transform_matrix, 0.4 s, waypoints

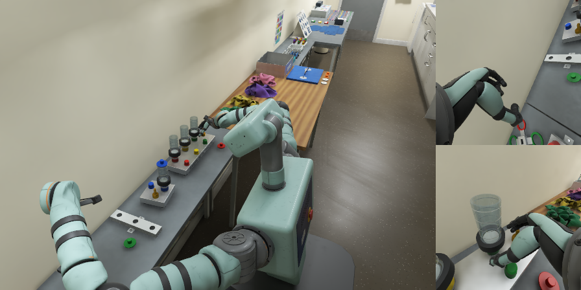R 596 -578 903, 58 27 -76, 43 -90 0, 69, tips 13 -2 104, 18 80 105, 4 80 105. L 574 295 1077, 0 0 -100, -90 44 0, 29, tips 13 -11 91, 13 -68 92, 5 -36 62. Base. Camera -52 687 1764, 33 -76 -56, -91 -40 2
right matrix: 0.690 0.428 0.584 0.596 0.329 -0.904 0.274 -0.578 0.645 0.003 -0.765 0.903; gripper: 0.069; thumb: 0.013 -0.002 0.104; index: 0.018 0.080 0.105; middle: 0.004 0.080 0.105
left matrix: -0.439 -0.899 0.001 0.574 -0.899 0.439 0.003 0.295 -0.003 0.001 -1.000 1.077; gripper: 0.029; thumb: 0.013 -0.011 0.091; index: 0.013 -0.068 0.092; middle: 0.005 -0.036 0.062
base: 0.000 0.000 0.000

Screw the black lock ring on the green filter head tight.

right matrix: 0.691 0.428 0.583 0.611 0.329 -0.904 0.273 -0.598 0.644 0.003 -0.765 0.902; gripper: 0.070; index: 0.017 0.080 0.105
left matrix: -0.439 -0.899 0.000 0.575 -0.899 0.439 0.003 0.294 -0.003 0.001 -1.000 1.076; thumb: 0.013 -0.010 0.091
